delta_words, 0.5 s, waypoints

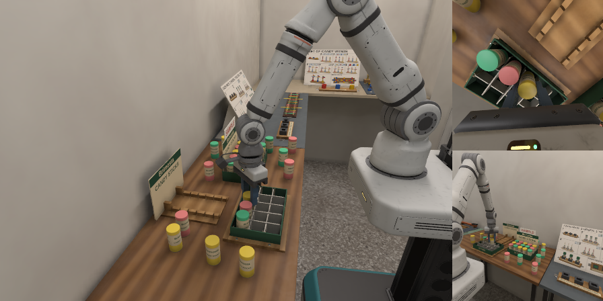R 53 501 667, 0 100 0, -49 0 87, 35. Base. Camera 569, -2 45 89, 100 4 0

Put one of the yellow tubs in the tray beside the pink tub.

R down 5 tipaway 0 open 16 B500500500
